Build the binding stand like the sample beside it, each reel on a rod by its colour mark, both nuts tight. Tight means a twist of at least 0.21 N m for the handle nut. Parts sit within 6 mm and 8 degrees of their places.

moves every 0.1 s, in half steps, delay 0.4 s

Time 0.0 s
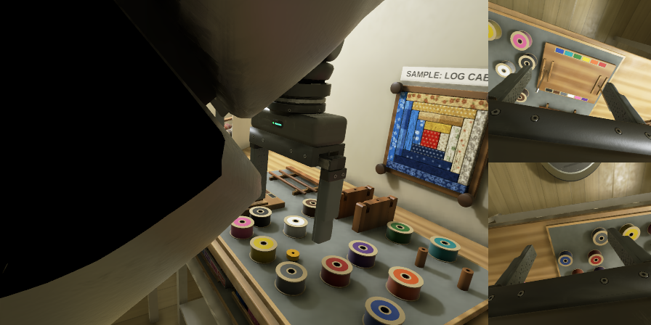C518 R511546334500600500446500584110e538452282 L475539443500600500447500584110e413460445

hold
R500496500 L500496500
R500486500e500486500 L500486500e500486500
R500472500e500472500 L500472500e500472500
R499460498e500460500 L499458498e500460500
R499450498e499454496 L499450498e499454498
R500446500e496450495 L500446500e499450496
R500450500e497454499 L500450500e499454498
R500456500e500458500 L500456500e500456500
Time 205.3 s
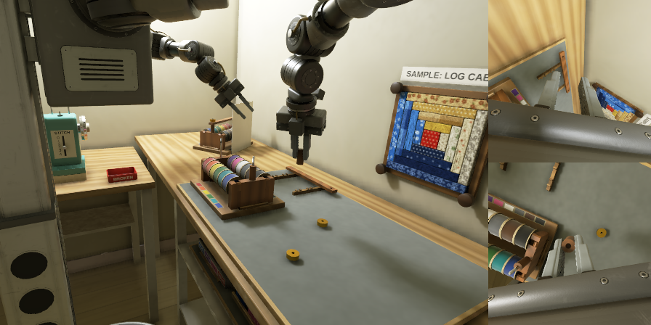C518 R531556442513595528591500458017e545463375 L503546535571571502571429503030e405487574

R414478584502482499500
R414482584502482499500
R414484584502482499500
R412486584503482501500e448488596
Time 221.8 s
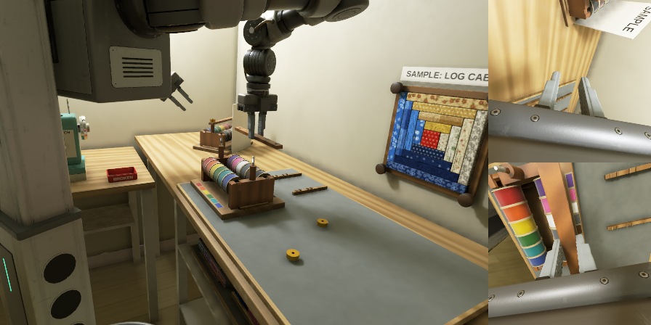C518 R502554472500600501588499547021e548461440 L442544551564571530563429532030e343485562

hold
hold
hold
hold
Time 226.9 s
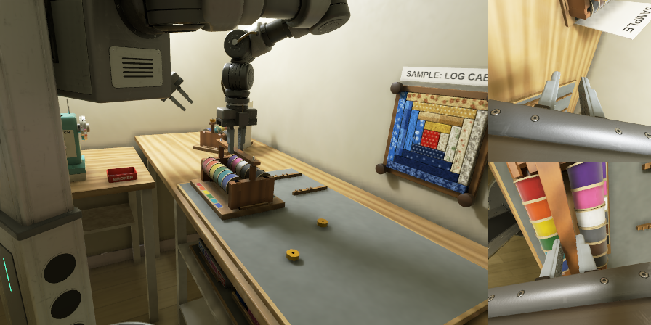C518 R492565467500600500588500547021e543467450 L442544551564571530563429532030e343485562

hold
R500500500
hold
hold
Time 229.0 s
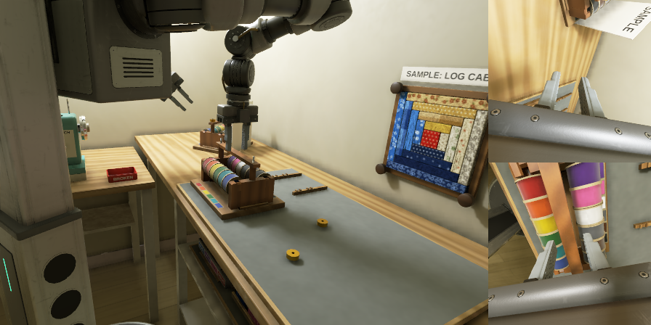C518 R494559465500600500588500547042e546461444 L442544552564571530563429532030e343485562

R590524434
R584532436
R586538437500498500500
R586546437500496500500
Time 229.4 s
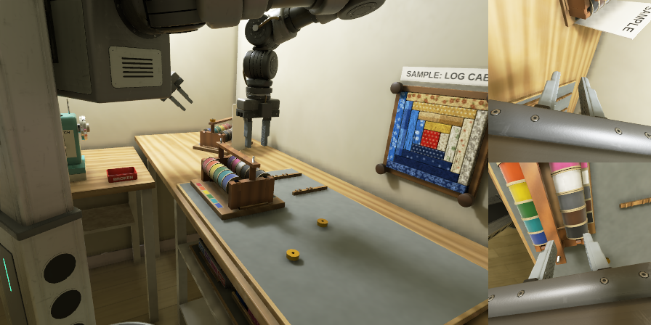C518 R509557454500600500588500548042e555461424 L443543551564571530563429532030e343485562

R583552438
R578560442499496498500
R571566449
R561576456499496498500
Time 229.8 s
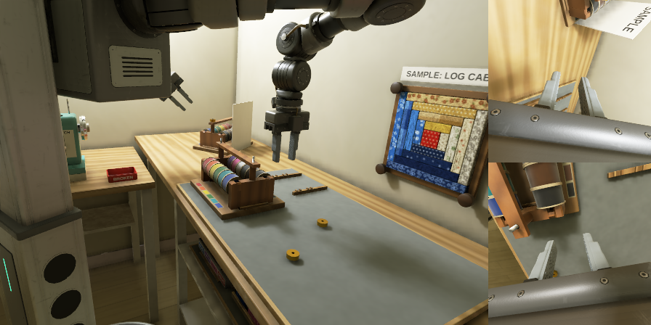C518 R527563441499600500587500550042e560468397 L442544551564571530563429532030e343485562

R549582464
R530572477502498499500
R515554489
R504528499
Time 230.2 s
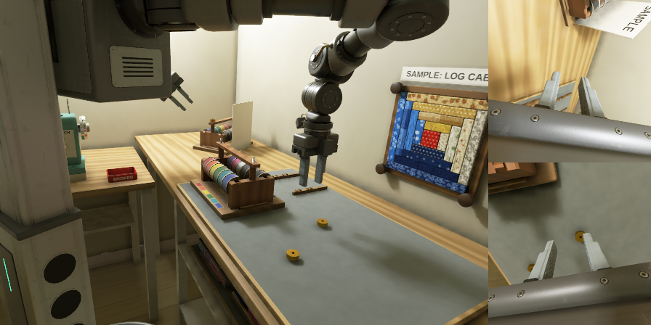C518 R544575429500600500585500552042e559475379 L442543551564571530563429532030e343485562

hold
hold
hold
hold
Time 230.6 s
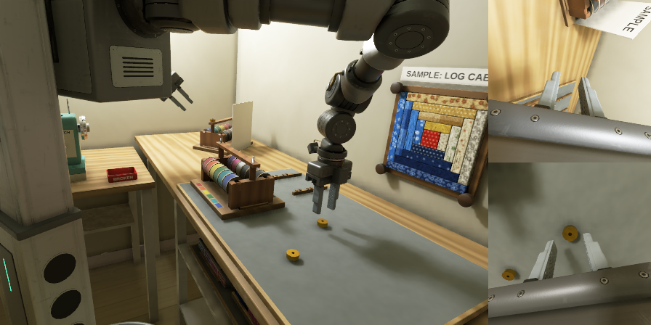C518 R551590424500600500585500553042e558481377 L443544551564571530563429532030e343485562

R500520500e499516504
R500538500e498532507
R499542498498498501500
R500532500500498500460
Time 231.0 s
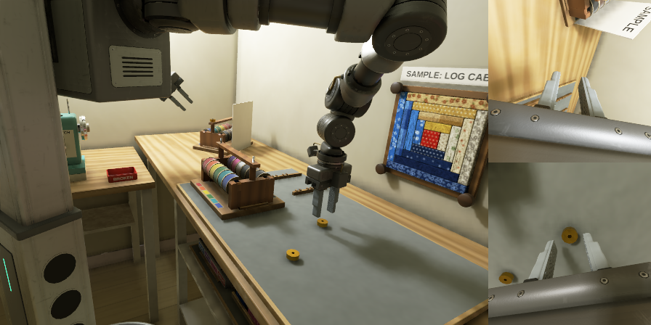C518 R551591424500600500585500553042e559482377 L442544551564571530563429532030e343485562

R500518500500500500460
R499508498500500500460
R500500500500500500464
R500500500
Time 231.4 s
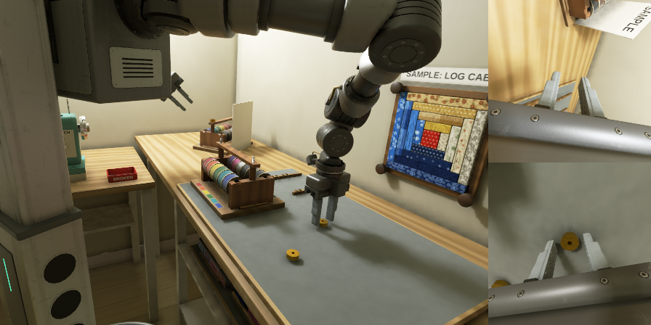C518 R551598424500600500584500554042e558487378 L442544551564571530563429532030e343485562

hold
hold
hold
hold
R494472506
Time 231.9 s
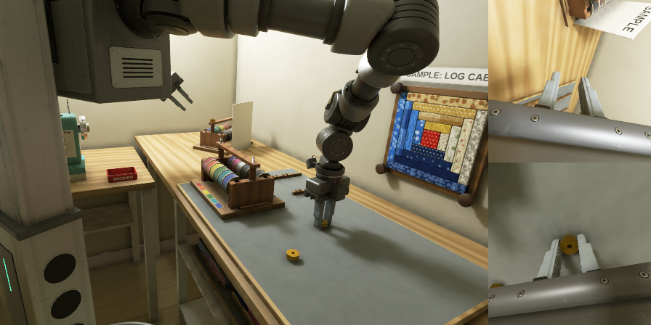C518 R551599424500600500584500554025e558488379 L442543551564571530563429532030e344485562

R486442515500498500500
R466426530500496500500
R448428547500496500500
R436434560500496500500
R433438565500494500500e508474580
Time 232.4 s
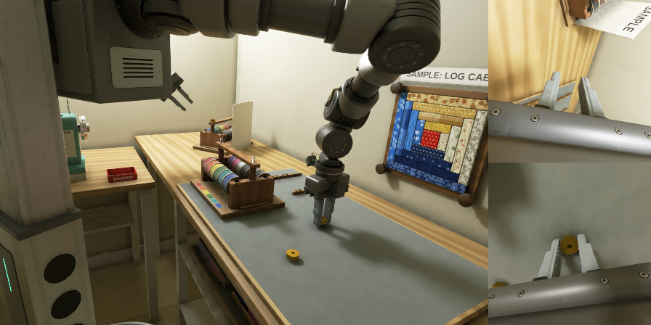C518 R550596425500600500584500554025e558487379 L443544551564571530563429532030e343485562

R430442568498494501500
R428446569498494501500
R426450569500494500500
R426452567
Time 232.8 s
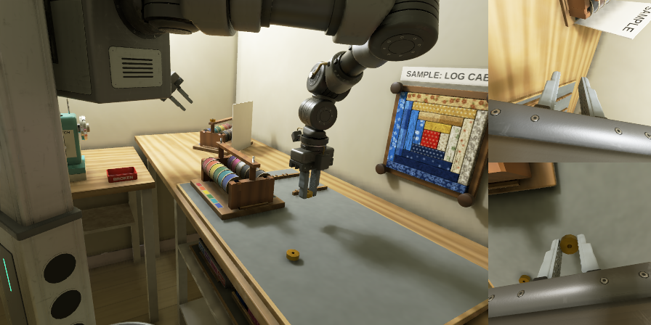C518 R538580436500600501582500557025e560481388 L442544551564571530563429532030e344485562

R424454570500496500500
R425456572500494500500e473456619
R425458572500494500500e462442620
R423460572500494500500e456448614
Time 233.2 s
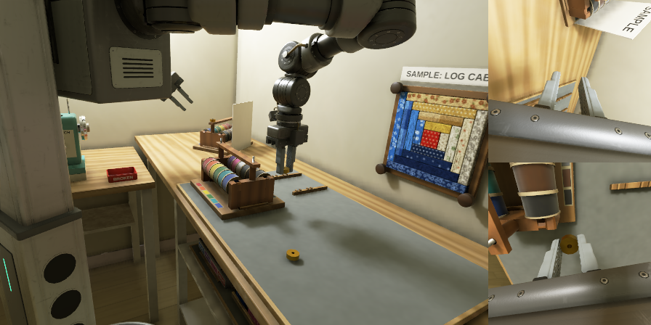C518 R523569450500600500580499560025e560476409 L442544551564571530563429532030e344485562

R422462570e449462606
R421464573501494502500e446468596
R423468572501494502500
R422472575500494500500
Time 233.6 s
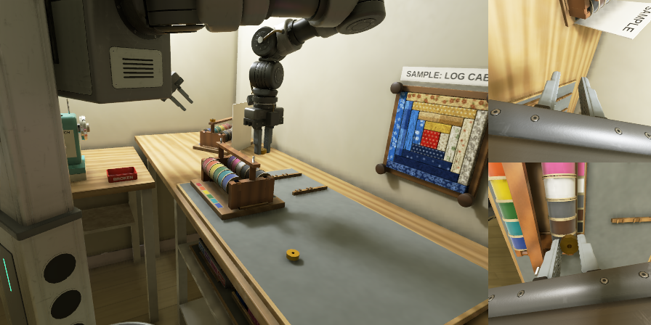C518 R510562463501600500578499563025e555468427 L443544551564571530563429532030e344485562

R422482575500496500500
R426492569500496500500
R447508550501496502500
R468518530
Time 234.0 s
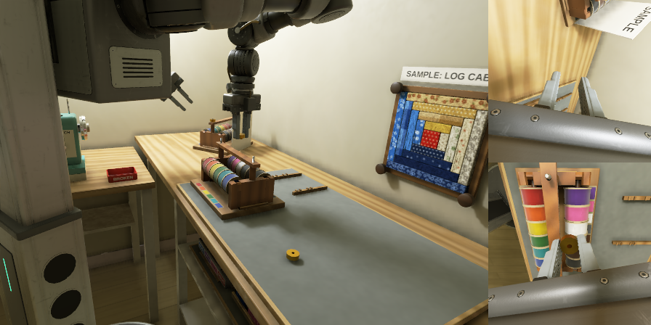C518 R492554479500600500575500566025e540461453 L443544551564571530563429532030e344485562

R489516510
R499508503
hold
hold
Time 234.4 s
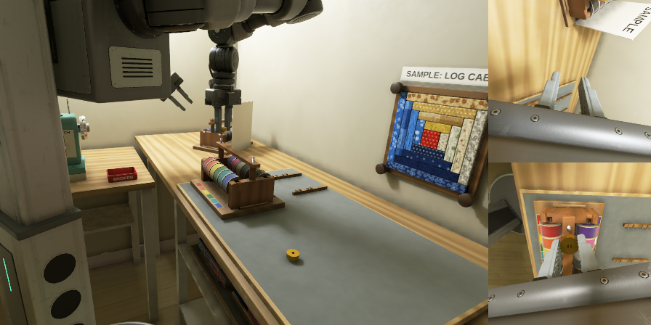C518 R480555490500600500574500568025e529462464 L442544552564571530563429532030e344485562

hold
hold
hold
R500504500
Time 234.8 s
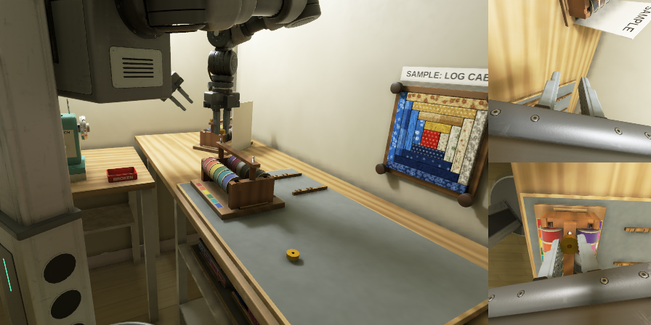C518 R480556491500600500574500568025e529463465 L443543551564571530563429532030e344485562

R500508500
R500512500
R500512500
R500512500
R500510500
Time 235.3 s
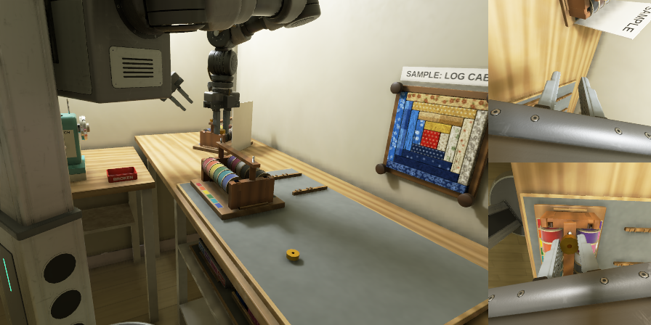C518 R480556491500600500574500568025e529463465 L442544551564571530563429532030e343485562

R500510500
R500512500
R500512500
R500512500
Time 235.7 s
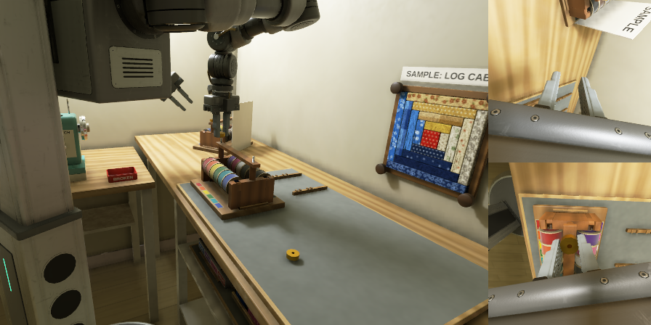C518 R480559491500600500574500568025e529466465 L442544551564571530563429532030e343485562

R500510500
R499510498
R499506498e495496504
R500500500e498498501
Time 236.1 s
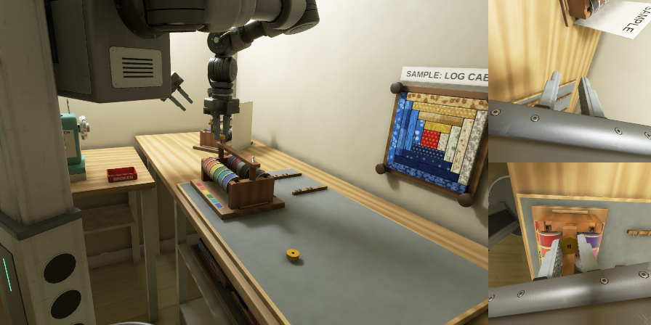C518 R480561491500600500574500568025e529467466 L442544551564571530563429532030e343485562

Re502504499
hold
hold
hold
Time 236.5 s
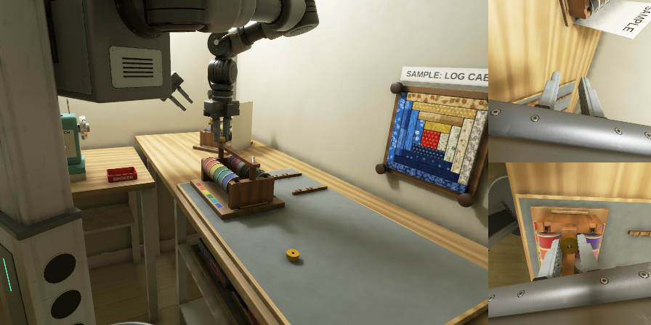C518 R480563491500600500574500568025e529468466 L442543551564571530563429532030e343485562

hold
R499500498500546500500
R499500498500592500500e496488501
R499500498500616500500
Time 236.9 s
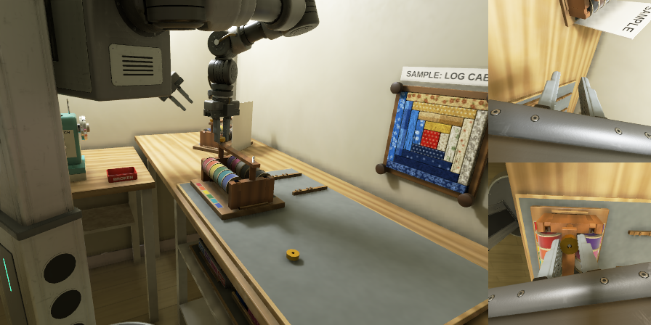C518 R480563491500600500574500568025e529468466 L442544551564571530563429532030e343485562

R499500498500616500500
R500500500500618500500e502508499
R500500500500620500500e495498504
R500500500500618500500e491484505
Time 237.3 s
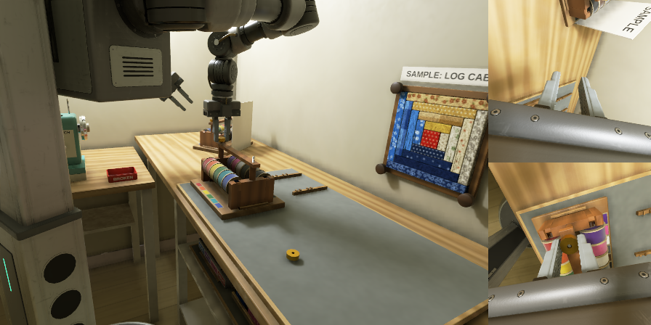C518 R480563491500600500594500533025e529468466 L442544551564571530563429532030e343485562

R500500500500618500500
R500500500500620500500
R500500500500620500500
R500500500500618500500e504510499
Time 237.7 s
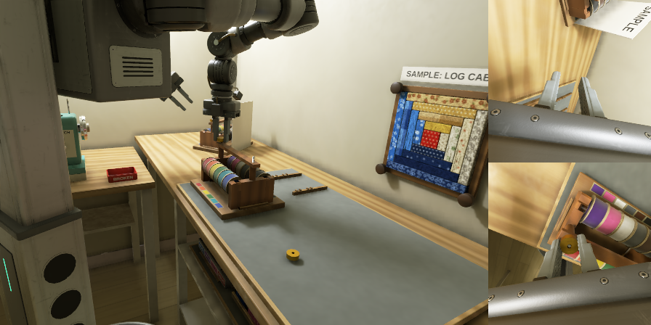C518 R480563491500600500583500444025e528467466 L442543551564571530563429532030e343485562

R500500500500618500500e495486504
R500500500500618500500e493484504
R500500500500618500500
R501500497500618500500
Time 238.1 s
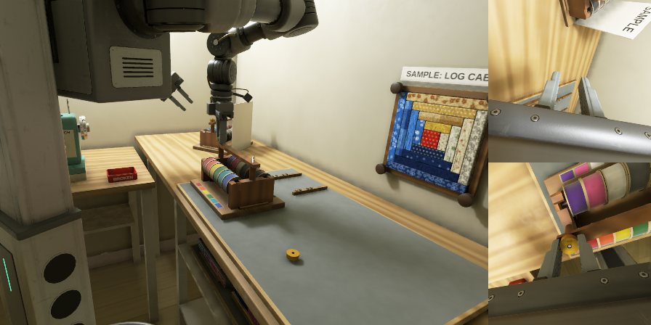C518 R479563491500600500513500401025e529469466 L442544551564571530563429532030e343485562

R501500497500618500500e507514496
R501500497500620500500e498494501
R501500497500610500500e498482501
R499500498500572500500
